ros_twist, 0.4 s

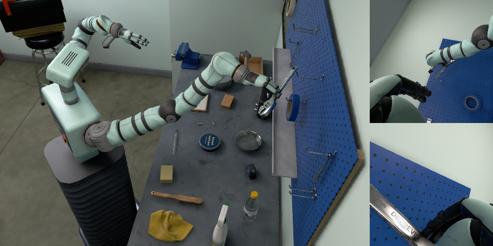R 512 -649 788, 54 -54 -65, -18 -82 54, 17, tips 13 24 104, 17 52 106, 3 55 105. L 350 -22 694, 61 -53 -59, 3 76 -64, 81, tips 13 10 103, 18 -89 104, 3 -90 105. Camera -212 -1172 1537, 39 57 -73, 82 -57 -1

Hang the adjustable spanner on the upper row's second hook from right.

right_twist: {linear: {x: 0.020, y: -0.016, z: -0.024}, angular: {x: 0.00, y: 0.00, z: 0.00}}
right_gripper: {position: 0.002}
right_thumb: {thumb_x: 0.000, thumb_y: 0.000, thumb_z: 0.000}
right_index: {index_x: 0.000, index_y: 0.000, index_z: 0.000}
right_middle: {middle_x: 0.000, middle_y: 0.000, middle_z: 0.000}
left_twist: {linear: {x: 0.000, y: 0.000, z: 0.000}, angular: {x: 0.00, y: 0.00, z: 0.00}}
left_gripper: {position: 0.081}
left_thumb: {thumb_x: 0.000, thumb_y: 0.000, thumb_z: 0.000}
left_index: {index_x: 0.000, index_y: 0.000, index_z: 0.000}
left_middle: {middle_x: 0.000, middle_y: 0.000, middle_z: 0.000}
